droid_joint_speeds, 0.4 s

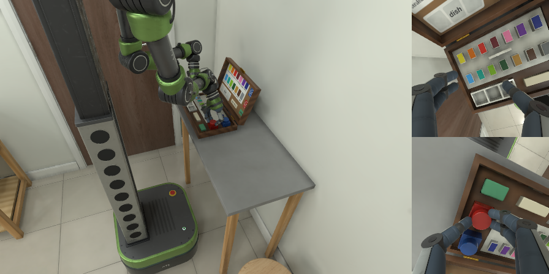R joints -51 15 59 -34 -91 -61, 399 81 860, -1 4 -100, -45 89 4, 28, tips 0 -22 144, 12 22 146, -12 23 146. L joints 24 -8 96 25 -106 36, 402 309 913, 25 7 -97, -47 -86 -19, 78, tips 0 48 145, 12 -47 147, -12 -47 146. Torso joints 825. Base. Camera -5 -854 1700, 27 68 -68, 94 -35 2

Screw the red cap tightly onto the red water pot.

[0.17, 0.27, -0.41, 0.85, -0.49, 1.58, 0.90, 0.000, 0.007, 0.000, 0.000, -0.005, 0.000, 0.000, -0.003, 0.000, 0.00, 0.00, 0.00, 0.00, 0.00, 0.00, 0.38, 0.000, 0.000, 0.000, 0.000, 0.000, 0.000, 0.000, 0.000, 0.000, 0.000, 0.000, 0.000, 0.000]
